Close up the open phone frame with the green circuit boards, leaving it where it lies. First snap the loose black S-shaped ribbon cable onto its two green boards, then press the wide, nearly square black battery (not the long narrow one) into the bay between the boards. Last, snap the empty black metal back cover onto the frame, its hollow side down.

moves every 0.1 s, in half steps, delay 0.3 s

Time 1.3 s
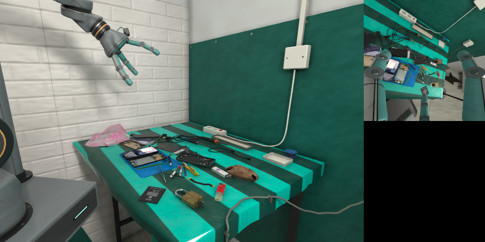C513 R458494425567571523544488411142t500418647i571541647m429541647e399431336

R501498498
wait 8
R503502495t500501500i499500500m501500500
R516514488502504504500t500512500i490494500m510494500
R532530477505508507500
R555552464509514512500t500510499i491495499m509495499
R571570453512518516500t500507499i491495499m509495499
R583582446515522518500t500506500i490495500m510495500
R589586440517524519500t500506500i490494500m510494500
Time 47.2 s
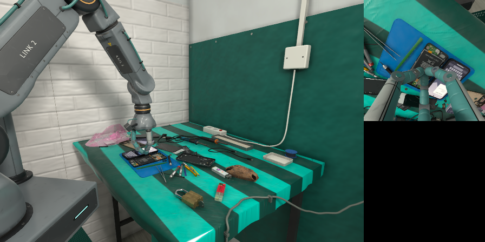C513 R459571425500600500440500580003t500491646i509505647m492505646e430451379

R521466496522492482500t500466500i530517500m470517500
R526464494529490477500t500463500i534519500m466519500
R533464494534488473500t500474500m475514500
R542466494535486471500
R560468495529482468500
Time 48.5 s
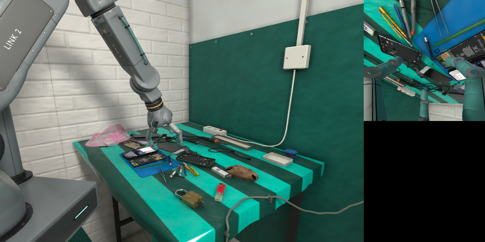C513 R485561425527591531421503561099t500442647i550529647m450528647e433446367

hold
hold
hold
hold
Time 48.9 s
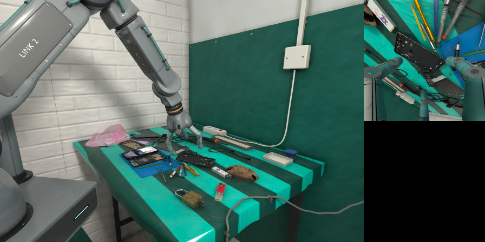C513 R499566425527593526415510552099t500442647i550529647m450528647e443453370

Rt500490500
Rt500489501
Rt500480497
Rt500471490
Rt500472489
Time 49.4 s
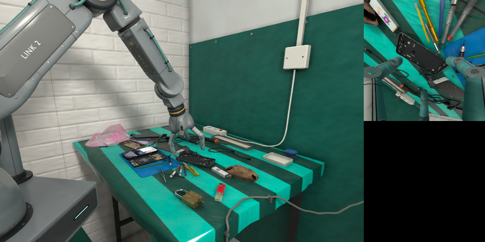C513 R502567425527593526415511551101t500440647i550529647m450529647e444453371

Rt500479491
Rt500487493
Rt500489493
Rt500490493
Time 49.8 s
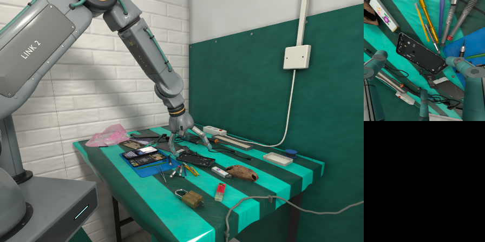C513 R502567425527593526415511551121t500409640i550529647m450529647e444453371

Rt500492493
hold
hold
R503502499495500504500
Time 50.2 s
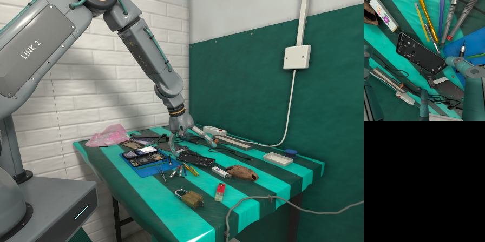C513 R502567425527593526415511551132t500393631i550529647m450529647e443453371

R503506502490500510500
R507512504484500516500
R506516506481500521500
R508516507477500524500
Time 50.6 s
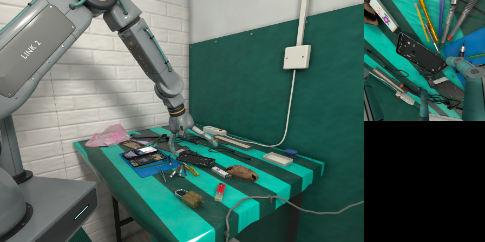C513 R502567425527593525415511551135t500388626i550529647m450529647e444454371

R509518508476500526500
R509518508475500527500
R509520508476500526500
R507530504481500521500
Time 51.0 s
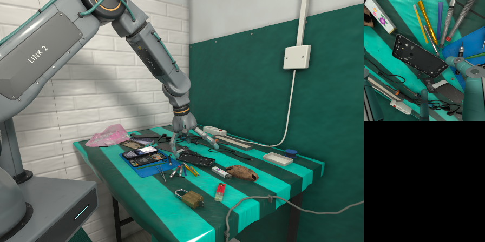C513 R502570426517597516414507550135t500388626i550529647m450529647e447458374

R505538503487500515500
R502540501
R500532500
R500520500
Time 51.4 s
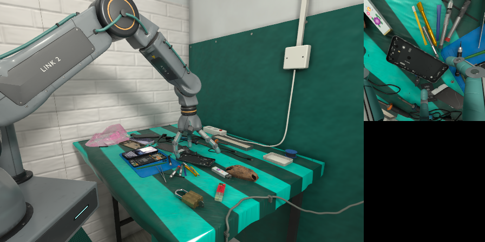C513 R504574427504600503413502549135t500388626i550529647m450529647e453467380

hold
hold
R499500497
hold
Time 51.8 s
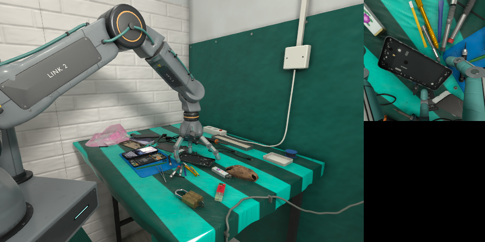C513 R504579427500600500413500549135t500388626i550529647m450529647e456472382

hold
hold
Rm506497500
Ri494497500
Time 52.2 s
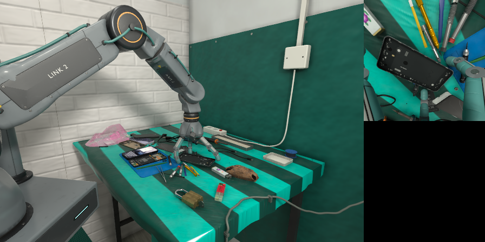C513 R504580427500600500413500549135t500388626i550529647m450529647e456473382

Rm506497500
Ri494497500m506497500
Ri494497500m506497500
Ri494496500m506497500
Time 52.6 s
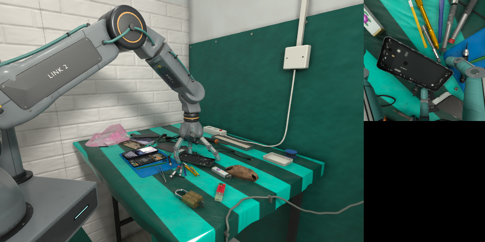C513 R504580427500600500413500549131t500388626i548528646m454526647e456473382

Ri494496500m505497500
Ri494496500m506497500
Rm506497499
hold
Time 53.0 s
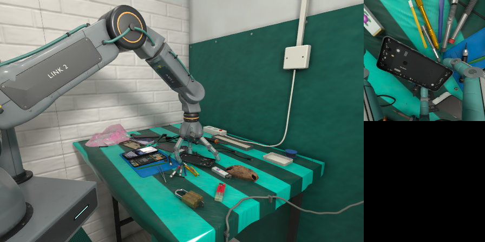C513 R504580427500600500413500549123t500388626i544525646m459523647e456473382

Rm505499499
hold
Ri495499500
Rm505500500
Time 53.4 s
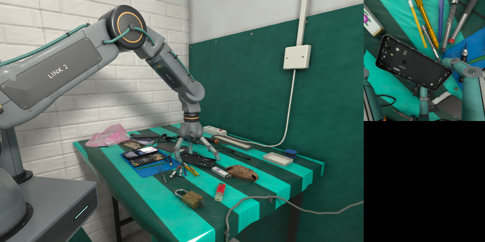C513 R504580427500600500413500549121t500388626i544524647m460521647e456473382

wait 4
R498496499
R498482499497500494500m503500500
R501464498494500487500
R505440496490500481500
R508424493486500476500
R515416490484500472500i498500500
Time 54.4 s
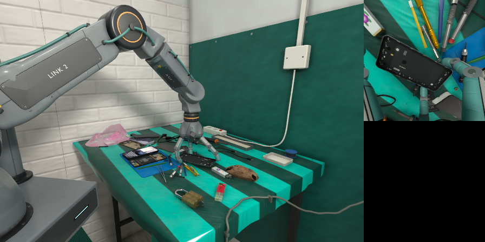C513 R504579427500600500413500549122t500388626i544524647m460521647e456472382

R521416487483500470500m503499500
R529420482483500470500
R535424479483500470500
R542430475483500470500
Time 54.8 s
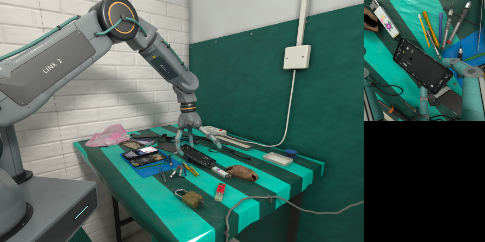C513 R505569426512599493414514549122t500388626i543524647m460522647e451467382

R545434473485500471500
R536426470487500474500
R523416467489500480500
R505416471
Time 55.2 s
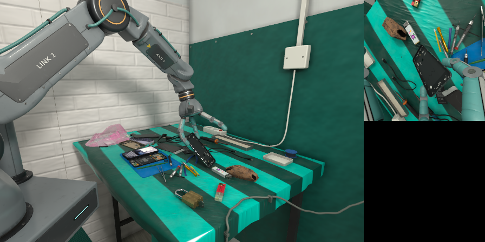C513 R510559423526595485417530547122t500388626i544524647m460521647e446462381

R495424476
R492448486
hold
R498488496
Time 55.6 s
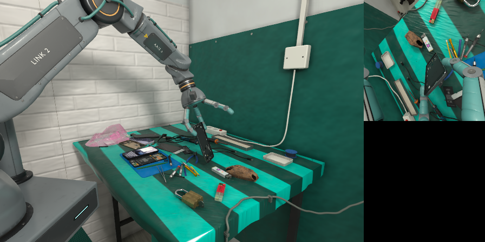C513 R516545418539590478422544544122t500388626i544524647m460521647e443458378

hold
hold
hold
R480500486503504502500
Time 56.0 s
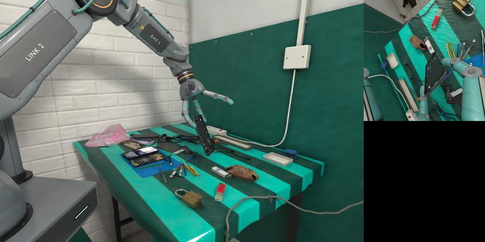C513 R515539417540589478422545544122t500388626i544524647m460521647e441455376

R455504474508508507500
R425504458515514511500
R401506444519520515500
R386508433522524522500
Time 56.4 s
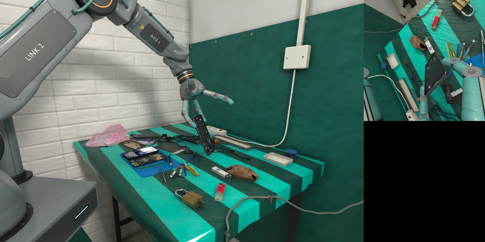C513 R515539416539589478423545544122t500388626i544524647m460521647e441455375

R379510429523528524500
R375510429524528527500
R375512429524530527500
R373516428523530529500
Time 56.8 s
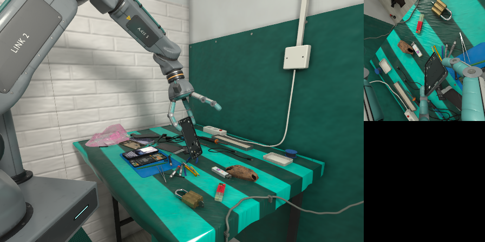C513 R503540410533593482424537553122t500388626i544524647m460521647e434447367

R376520430521530528500
R383526434517528526500
R397532442514524524500
R428538457511518518500
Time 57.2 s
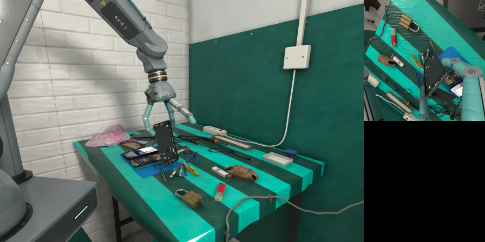C513 R481543398516598492430517570122t500388626i544524647m460521647e425439356

R458542472
R487536479
R505528475
R524522461
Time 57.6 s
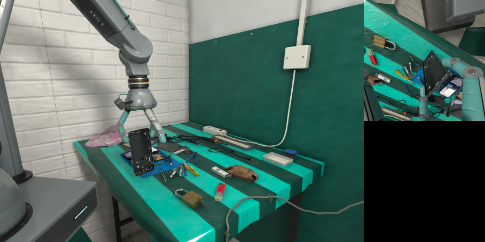C513 R464548389503600499440502580122t500388626i544524647m460521647e418435348

R538520446
R548530431
R553540422
R553556422
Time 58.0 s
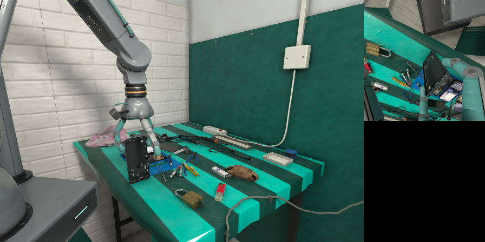C513 R463553385500600500441500581122t500388626i544524647m460521647e420435348

R550568427m502500500
R542580439i498500500
R536584449
R525576464
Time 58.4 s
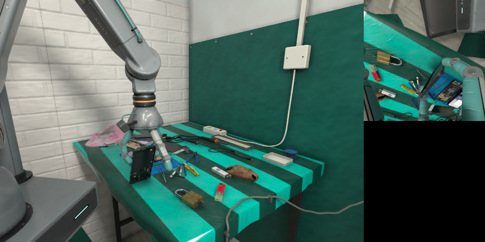C513 R471559374500600501441499581122t500388626i544524647m460521647e427437346

R517564475
R509550484
R506540490
hold
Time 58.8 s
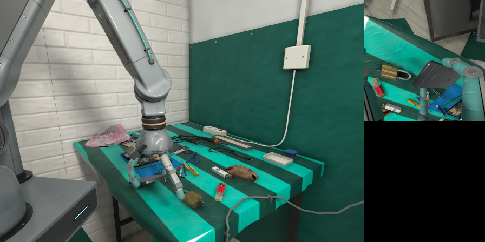C513 R478572366500600500441500581122t500388626i544524647m459521647e439442347

R500512496
R499504497
hold
hold
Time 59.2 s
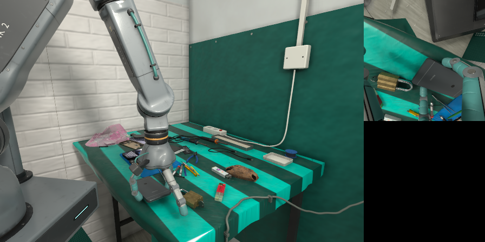C513 R479578364500600500441500581122t500388626i544524647m459521647e446446349

hold
Rt500517513i499501500m501501499
Rt500541520
Rt500539517
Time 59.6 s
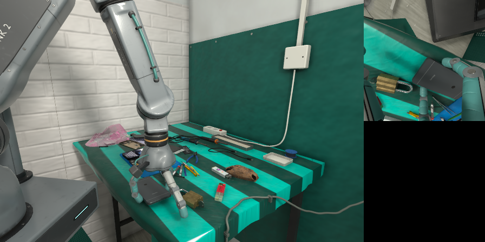C513 R479580364500600500441500581122t500388626i544524647m459521647e446446349

Rt500530508i499501500m501501500
Rt500518502
Rt500514501m501501500
Rt500501500i496498499m505498499
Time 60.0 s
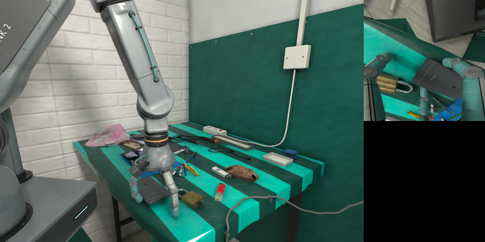C513 R479580364500600500441500581098t500426646i544525647m459522647e446446349

Rt500505500i505503500m491506500
Ri506504500m489507500
Ri507505500m489508500
Ri502502500m497502500
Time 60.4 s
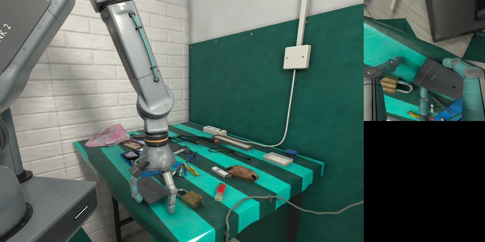C513 R479580364500600500441500581089t500439647i544525646m459522646e446446349

Ri500499500m501500500
Ri499499500
R500494500t500502500i497498500m504498500
R500480500500498500500t500507500i491495500m509495500
R498464503500496500500t500502500i498499500m502498500
R493458512500486500500t500510499i486492499m514492499
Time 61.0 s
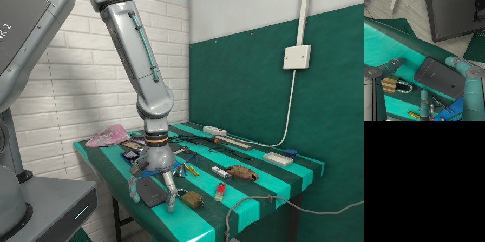C513 R479580364500600500441500581097t500444647i549528647m450529647e446446349

R490462522500474500500t500497500i503502500m497501500
R485470531500464500500
R484474537500460500500t500494500m493504500
R483476539500458500500
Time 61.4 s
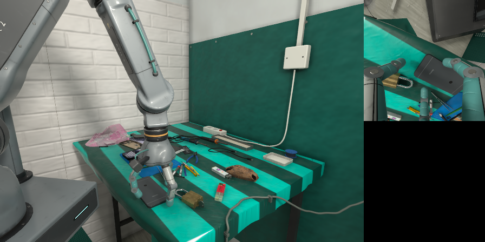C513 R479576364500600500439500579084t500449647i543525647m457525647e443444348

R483476539500458500500
R483478539500458500500
R482480536500460500500
R485482531502466501500
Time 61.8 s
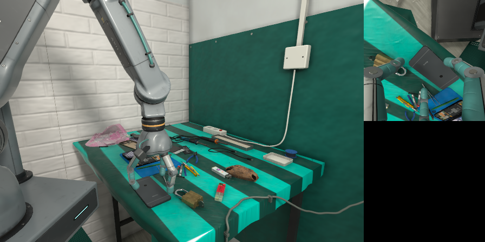C513 R477572369500600500426500568091t500446647i546527647m454526647e438442350

R489484524502472501500
hold
R496494507
hold
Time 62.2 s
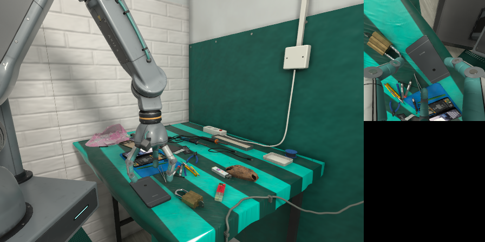C513 R474568376501600500412501547092t500446647i547527647m453527647e435441351

hold
hold
R501518498500502500500
R502538497500504500500
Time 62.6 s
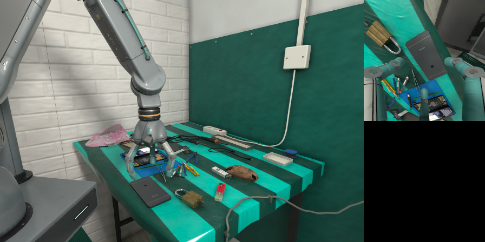C513 R473567378500600500409500541092t500446647i547527647m453527647e434441352

R502556497
R502560497
R501552498500502500500
R501540498
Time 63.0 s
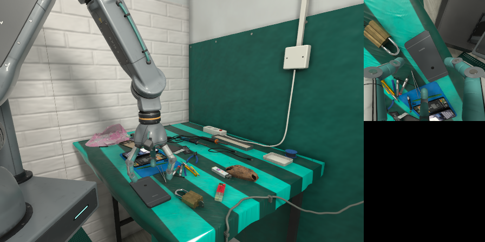C513 R473570378500600500409500542092t500446647i547527647m453527647e435442353

hold
hold
hold
R498500499
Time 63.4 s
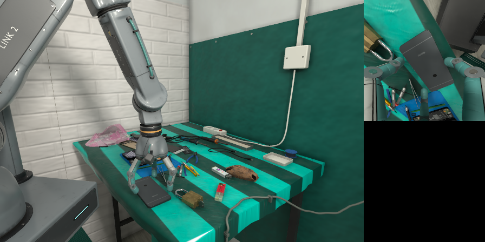C513 R473579377500600500409500542092t500446647i547527647m453527647e442446357

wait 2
Rt500512500i490494500m510494500
hold
Rt500512500i501500500m510494500
Rt500500499i499499500m502500500
